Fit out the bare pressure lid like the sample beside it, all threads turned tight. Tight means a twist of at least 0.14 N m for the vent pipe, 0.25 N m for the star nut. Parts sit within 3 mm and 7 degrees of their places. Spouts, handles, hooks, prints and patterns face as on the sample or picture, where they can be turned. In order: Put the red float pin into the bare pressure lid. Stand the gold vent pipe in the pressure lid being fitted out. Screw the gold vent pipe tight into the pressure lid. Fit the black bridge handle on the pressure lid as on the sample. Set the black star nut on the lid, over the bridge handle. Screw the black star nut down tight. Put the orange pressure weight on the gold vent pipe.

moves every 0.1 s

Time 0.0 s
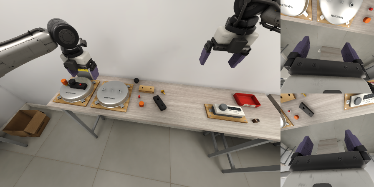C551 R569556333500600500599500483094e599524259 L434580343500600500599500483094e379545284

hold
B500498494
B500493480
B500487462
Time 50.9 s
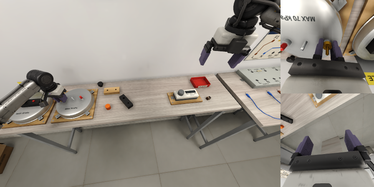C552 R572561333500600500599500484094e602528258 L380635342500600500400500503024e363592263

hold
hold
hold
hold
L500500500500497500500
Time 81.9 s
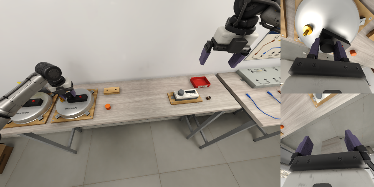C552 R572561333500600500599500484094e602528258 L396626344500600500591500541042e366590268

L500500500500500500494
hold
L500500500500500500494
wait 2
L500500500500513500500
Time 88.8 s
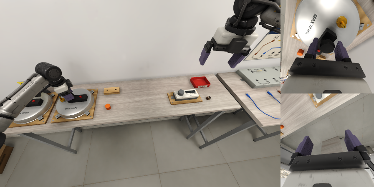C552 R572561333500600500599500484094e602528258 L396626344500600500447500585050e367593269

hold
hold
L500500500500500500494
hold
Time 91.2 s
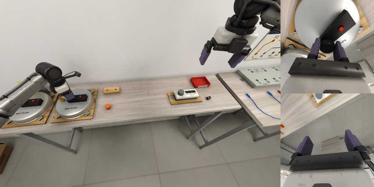C552 R572560333500600500599500484094e602528258 L396626344500600500552500415041e366588268

L499500500499559500500
L499500500499559500500e500496501
L499500500499559500500
L499500500499559500500
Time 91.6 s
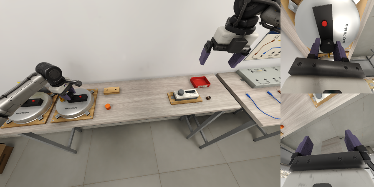C552 R572561333500600500599500484094e602528258 L396626344500600500472500404040e366587268

L499500500499559500500
L499500500499559500500
L499500500500559500500
L499500500500559500500e499496500
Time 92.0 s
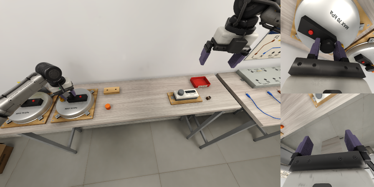C552 R572561333500600500599500484094e602528258 L396626344500600500410500456040e366587268

L499500500500554500500
L499500500500545500500
L500500501500531500500
L500500501500515500500
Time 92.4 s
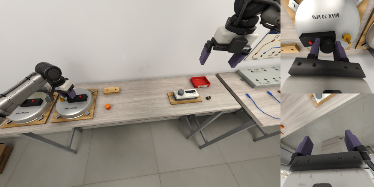C552 R572560333500600500599500484094e602528258 L396626344500600500402500518040e365586268

hold
hold
L500500500500500500510
L500500500500500500509
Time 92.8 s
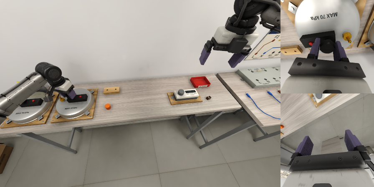C552 R572560333500600500599500484094e602528258 L396626344500600500402500522042e365586268

hold
hold
L500500500500498500500
L500500500500486500500
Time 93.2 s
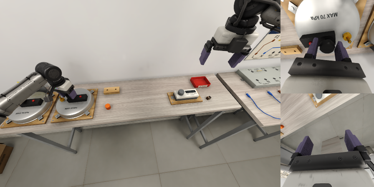C552 R572560333500600500599500484094e602528258 L396626344500600500402500521049e365586268

L500500500500472500500
L500500500500457500500
L500500500500447500500
L500500500500442500500e501500502
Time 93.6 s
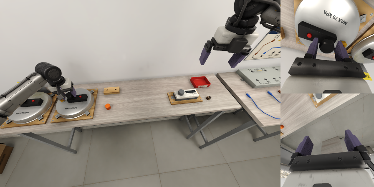C552 R572560333500600500599500484094e602528258 L396626344501600500409501458049e366587268

L500500500499441501500
L500500500499441500500
L500501500500442500500
L500500500500441500500
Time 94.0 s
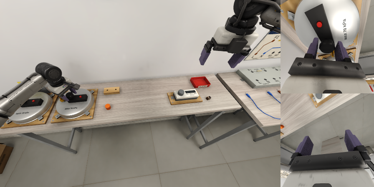C552 R572561333500600500599500484094e602528258 L396626344501600500461500408049e366588268

L500500500500441501500e500499500
L500500500500441500500
L500500500500441500500
L500500500499441500500
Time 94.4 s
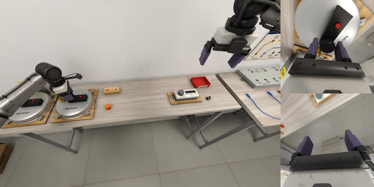C552 R572561333500600500599500484094e602528258 L396626344500600500542500409049e366588268

L500500500499441500500
L500500501500441500500
L500500500500441500500e500501500
L500500500500442500500
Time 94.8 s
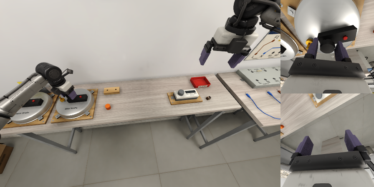C552 R572561333500600500599500484094e602528258 L396626344501600500598499480049e366589268

L500500500500442500500
L500500500500441500500
L500500500499441500500
L500500500499441500500e501501501
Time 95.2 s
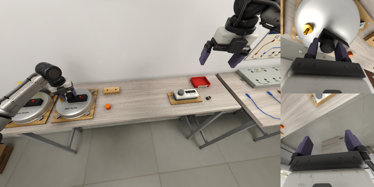C552 R572561333500600500599500484094e602528258 L396626344501600500587500550049e367591268

L500500500500441501500
L500500500500441501500
L500500500500441500500
L500501500500441500500e500501500
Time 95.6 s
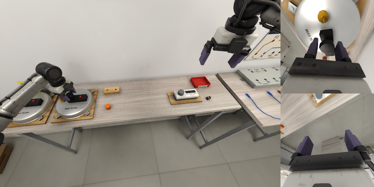C552 R572561333500600500599500484094e602528258 L396626344500600500511500599049e367592269

L500500500500443500500
L500499500500450500500
L500500500500461500500
L500500500500478500500
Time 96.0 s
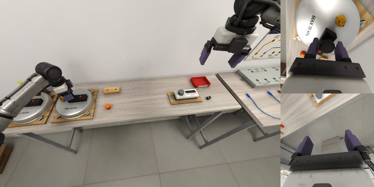C552 R572560333500600500599500484094e602528258 L396626344500600500450500586049e367592269

L500500500500492500500
hold
L500500500500500500494
hold
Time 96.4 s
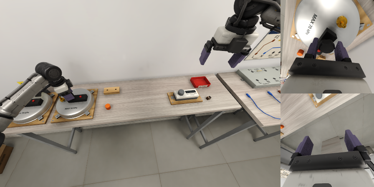C552 R572560333500600500599500484094e602528258 L396626344500600500447500585048e367592269

hold
L500500500500500500494
hold
L500500500500500500494
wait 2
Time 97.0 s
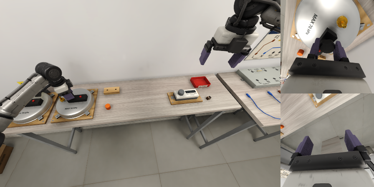C552 R572560333500600500599500484094e602528258 L396626344501600500447500585041e367592269

L500500500500502500500
L500500500500514500500
L500500500500528500500
L500500500500543500500
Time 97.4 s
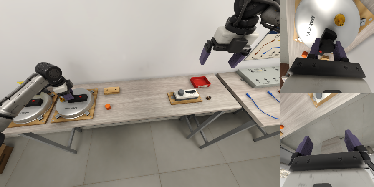C552 R572560333500600500599500484094e602528258 L396626344500600500464500593040e367592269

L500500500500553500500
L500500500500558500500e498494499
L500500500500559500500
L500501500500559500500
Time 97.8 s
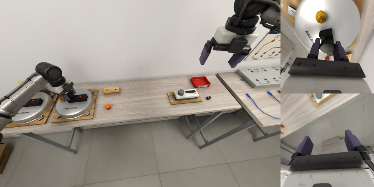C552 R572560333500600500599500484094e602528258 L396626344500600500530500595040e367590269

L500501500500559500500
L500501500500559500500
L500501500500559499500
L500501500500559499500
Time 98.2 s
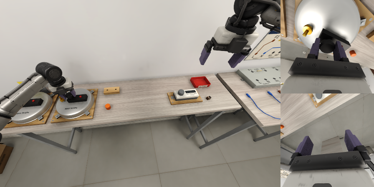C552 R572560333500600500599500484094e602528258 L396626344500600500595500533040e367590269

L500501500500559499500e498495498
L500501500500559499500
L500501500500559499500
L500501500500559499500
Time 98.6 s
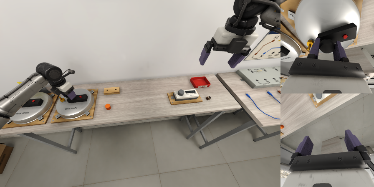C552 R572561333500600500599500484094e602528258 L396626344500600500588500452040e366589268

L500501500500559499500
L500501500500559499500
L500501500500559499500
L500501500499559499500
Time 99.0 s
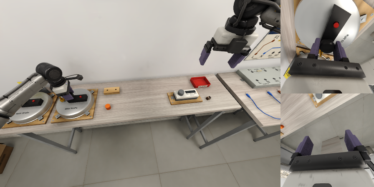C552 R572561333500600500599500484094e602528258 L396626344500600500524500403040e366588268

L500501500499559500500e499494500
L500501500499559500500
L500501500499559500500
L500501500499559500500
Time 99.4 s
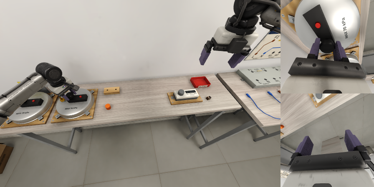C552 R572561333500600500599500484094e602528258 L396626344500600500444500417040e366587268

L500501500499559500500
L500501500500559500500
L500501500500558500500
L500501500500550500500
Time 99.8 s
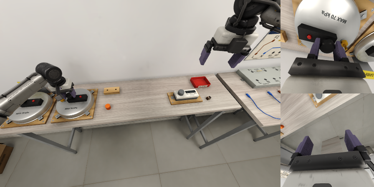C552 R572561333500600500599500484094e602528258 L396626344500600500401500485040e366587268

L500501500500539500500
L500501500500523500500
hold
hold
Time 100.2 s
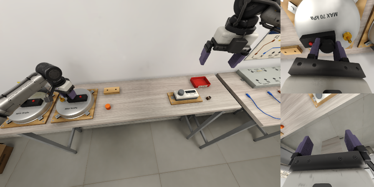C552 R572561333500600500599500484094e602528258 L396626344500600500402500522040e366586268

hold
L500501500500500500510
L500501500500500500509
hold
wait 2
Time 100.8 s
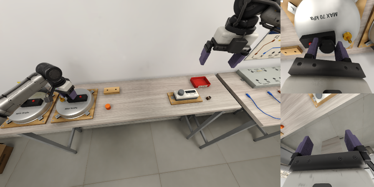C552 R572561333500600500599500484094e602528258 L396627344500600500403500522049e366587268

hold
L500499500500492500500
L500499500500479500500
L500500500500464500500e500498501
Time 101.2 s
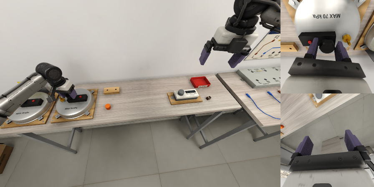C552 R572561333500600500599500484094e602528258 L396626344500600500400500503049e366587268

L500500500500451500500
L499500500500444500500
L500500500500442500500
L500500500499441500500
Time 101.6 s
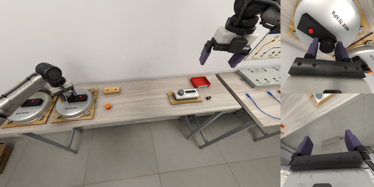C552 R572560333500600500599500484094e602528258 L396626344500600500427500432049e366587268

L500500500499441500500
L500500500500441500500e500498501
L500500500500441501500
L500499500500441501500
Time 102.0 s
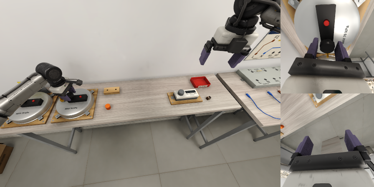C552 R572561333500600500599500484094e602528258 L396626344500600500501500400049e366587268

L500500500500441500500
L500500500500441500500
L500500500500441500500
L500501500500442500500
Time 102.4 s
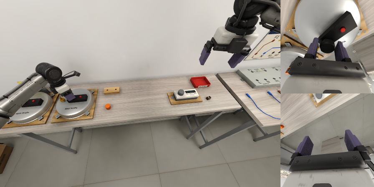C552 R572561333500600500599500484094e602528258 L396626344500600500575500434049e366589268

L500500500500441500500
L500500500500441500500e500500500
L500500500500441500500
L500500500500441500500
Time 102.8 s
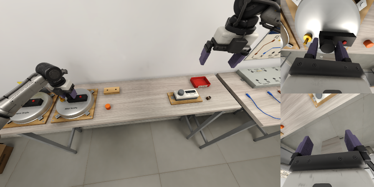C552 R572561333500600500599500484094e602528258 L396626344500600500599500511049e366589268

L501500500500441500500
L501500500500441500500
L500500500500441500500
L499500500500441500500e500500500
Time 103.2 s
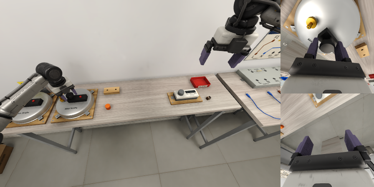C552 R572561333500600500599500484094e602528258 L396626344500600500559500581049e367591269

L499500500500441500500
L500500500500441500500
L500501500500441500500
L500500500500446500500
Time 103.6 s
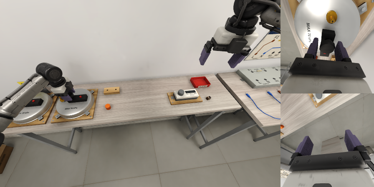C552 R572561333500600500599500484094e602528258 L396627344500600500490500600049e367592269

L500500500500455500500
L500500500500470500500
L500500500500486500500
L500499500500496500500
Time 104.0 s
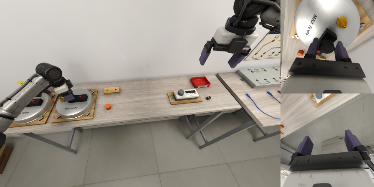C552 R572561333500600500599500484094e602528258 L396627344500600500447500585049e367593269

hold
L500500500500500500494
hold
hold
hold
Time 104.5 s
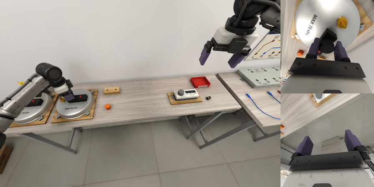C552 R572561333500600500599500484094e602528258 L396627344500600500447500585043e367593269

L500500500500500500494
hold
L500500500500500500494
hold
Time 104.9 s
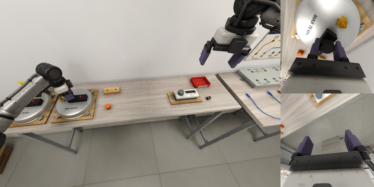C552 R572561333500600500599500484094e602528258 L396627344500600500447500585041e367593269

L500500500500500500494
hold
L500500500500508500500e499496500
L500500500500521500500
L500500500500536500500
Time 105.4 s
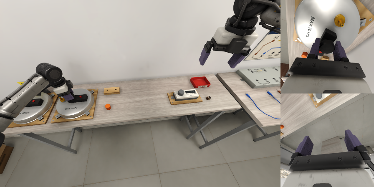C552 R572561333500600500599500484094e602528258 L396627344500600500464500593040e367592269

L500500500500549500500
L500500500500556500500
L500500500500558500500
L500500500500559499500
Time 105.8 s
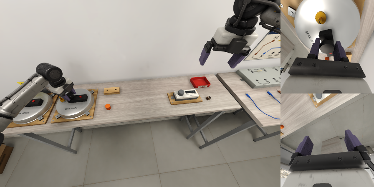C552 R572561333500600500599500484094e602528258 L396627344500600500530500595040e367592269

L500500500500559499500e498495499
L500500500500559499500
L500500499500559499500
L500500499500559499500
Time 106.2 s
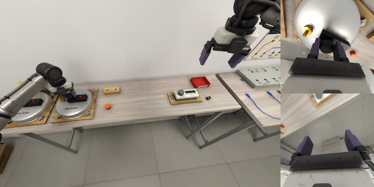C552 R572561333500600500599500484094e602528258 L396627344500600500595500532040e367590269

L500500499500559499500
L500500499500559499500
L500500499500559499500e499495501
L500500499500559499500
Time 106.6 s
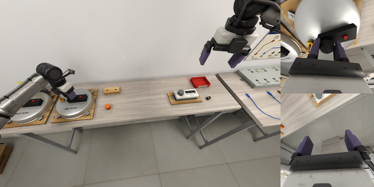C552 R572561333500600500599500484094e602528258 L396627344500600500588500452040e366589268

L500500499500559499500
L499500499500559499500
L499500499499559499500
L499500500499559499500
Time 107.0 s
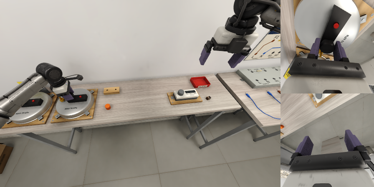C552 R572561333500600500599500484094e602528258 L396627344500600500523500403040e366588268

L499500500499559500500
L499500500499559500500e499496499
L499500500499559500500
L499500500499559500500
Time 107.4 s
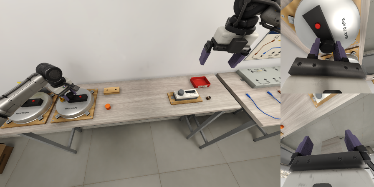C552 R572561333500600500599500484094e602528258 L396627344500600500444500417040e366587268

L499500500500559500500
L499500500500559500500
L499500500500559500500
L499500500500554500500e500495502
